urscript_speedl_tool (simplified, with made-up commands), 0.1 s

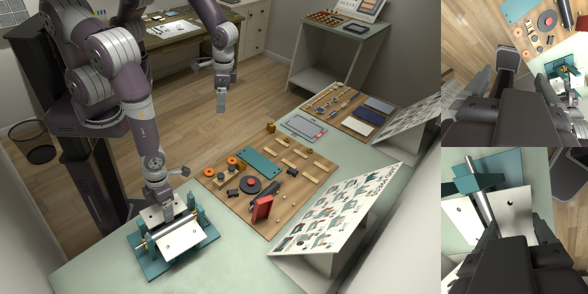R -148 744 483, 5 99 -10, -57 11 81, 73. L 26 523 784, 0 100 0, 0 0 -100, 94. Base. Camera 1679, 3 69 72, 100 -5 0

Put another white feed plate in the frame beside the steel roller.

right: speedl(in_tool([0.000, 0.001, 0.010, 0.00, 0.00, 0.00]), a=5)
right: rq_move(72)
left: speedl(in_tool([0.000, 0.000, 0.010, 0.00, 0.00, 0.00]), a=5)
left: rq_move(0)
set_base([0.000, 0.000, 0.00])
